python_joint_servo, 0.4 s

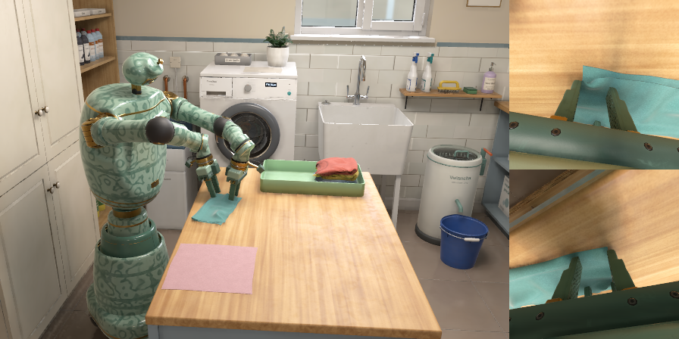R joints 114 17 -116 115 96 -79 122, 459 -38 18, 31 2 -95, -6 100 0, 37. L joints 89 -3 -78 55 123 -121 -78, 537 -37 18, -17 -2 -99, 5 -100 1, 37. Torso joints 259. Base. Camera 1207 -1594 778, -33 87 -36, 93 36 1
right.servo_j([1.997, 0.290, -2.017, 2.016, 1.670, -1.379, 2.131])
right.gripper.move(0.037)
left.servo_j([1.546, -0.060, -1.359, 0.968, 2.140, -2.104, -1.362])
left.gripper.move(0.037)
torso.move(0.259)
base.move(0.000, 0.000, 0.000)

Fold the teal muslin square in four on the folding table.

right.servo_j([1.990, 0.289, -2.020, 2.011, 1.660, -1.376, 2.130])
left.servo_j([1.539, -0.061, -1.358, 0.962, 2.130, -2.097, -1.369])
